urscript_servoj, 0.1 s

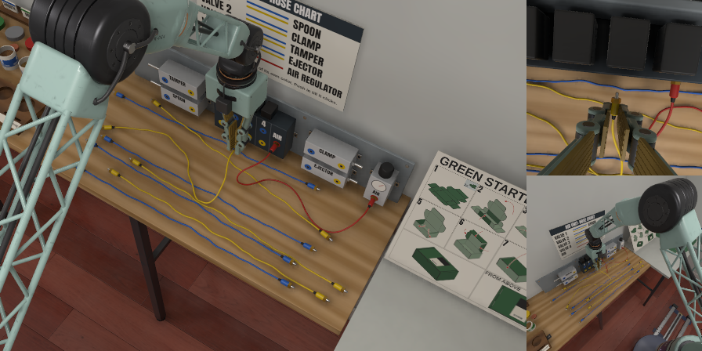R joints 6 42 92 -1 47 3, 861 -93 933, -1 -2 -100, -13 -99 2, 11. Torso joints 86. Base. Camera 33 -484 2098, 54 20 -82, 42 -91 5
servoj([0.1046, 0.7360, 1.6027, -0.0239, 0.8117, 0.0443])
rq_move(239)
set_torso([0.086])
set_base([0.000, 0.000, 0.0000])

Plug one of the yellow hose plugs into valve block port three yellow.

servoj([0.1116, 0.7676, 1.5706, -0.0002, 0.8037, -0.0140])
rq_move(255)
set_base([0.000, 0.000, -0.0002])
